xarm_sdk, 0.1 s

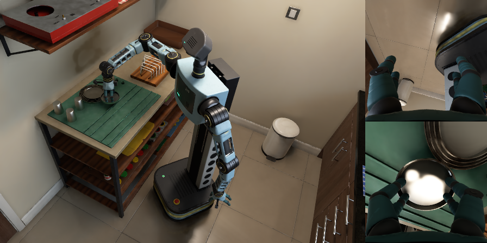R 410 -437 920, 0 -1 -100, -37 -93 1, 74, tips 18 -46 131, 19 44 131, -19 45 132, -19 -45 131. L -63 328 481, -31 -5 -95, 70 -68 -19, 112, tips 19 66 131, 19 -66 131, -19 -66 131, -19 66 131. Base. Camera 705 936 2128, -38 -59 -72, -89 45 10
right.set_servo_cartesian([410.3, -437.1, 919.7, 179.5, -0.1, -21.6])
right.set_gripper_position(564)
right.move_thumb(18.0, -46.2, 130.8)
right.move_index(18.6, 44.1, 131.2)
right.move_middle(-18.6, 44.6, 131.6)
right.move_ring(-18.6, -45.2, 131.4)
left.set_servo_cartesian([-63.4, 327.6, 480.9, -168.4, 14.5, 48.8])
left.set_gripper_position(850)
left.move_thumb(18.6, 66.1, 131.0)
left.move_index(18.6, -66.1, 131.0)
left.move_middle(-18.6, -66.1, 131.0)
left.move_ring(-18.6, 66.1, 131.0)
base.move(0.0, 0.0, 0.0)

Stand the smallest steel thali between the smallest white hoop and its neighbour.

right.set_servo_cartesian([388.7, -400.9, 920.0, 180.0, 0.2, -33.6])
right.set_gripper_position(752)
right.move_thumb(18.2, -57.4, 128.8)
right.move_index(18.6, 57.7, 129.3)
right.move_middle(-18.6, 58.1, 129.5)
right.move_ring(-18.6, -56.9, 129.5)
left.set_servo_cartesian([-63.1, 327.6, 480.9, -168.4, 14.5, 48.8])
base.move(-0.2, 0.0, 0.0)
